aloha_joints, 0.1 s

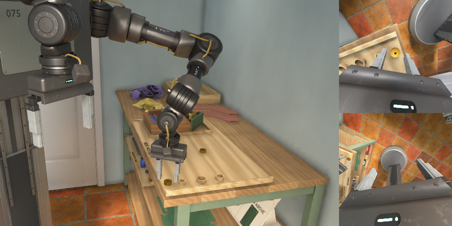R joints 113 18 -98 135 -74 15 -152, 367 -123 347, 0 0 -100, 0 -100 0, 110. L joints 74 41 -119 117 -58 -28 87, 359 277 47, 0 0 -100, -96 -28 0, 48. Torso joints 839. Base. Camera 858 -491 593, -52 79 -33, 83 56 3
[1.288, 0.715, -2.075, 2.042, -1.016, -0.489, 1.522, 0.44, 1.973, 0.323, -1.709, 2.364, -1.290, 0.261, -2.660, 1.00, 0.839, 0.000, 0.000, 0.000]

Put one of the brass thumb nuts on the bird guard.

[1.253, 0.710, -2.075, 1.999, -0.985, -0.500, 1.479, 0.07, 1.973, 0.323, -1.709, 2.365, -1.290, 0.261, -2.660, 1.00, 0.839, 0.000, 0.000, 0.000]
